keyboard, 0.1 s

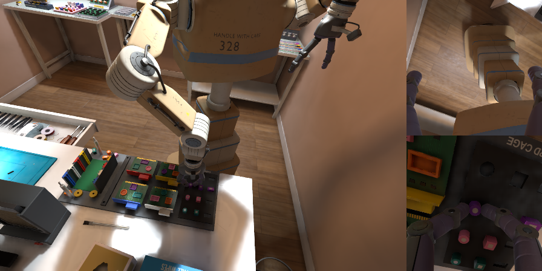R 21 657 361, 0 100 0, 99 0 12, 13, tips 0 -14 147, 0 15 147. L 381 251 588, 0 100 0, -93 0 -38, 126, tips 0 75 146, 0 -74 147. Base. Camera 689, 8 72 69, 99 -11 0

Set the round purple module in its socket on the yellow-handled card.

R> r7 x13 thumb 0 6 -3 index 0 -8 -5
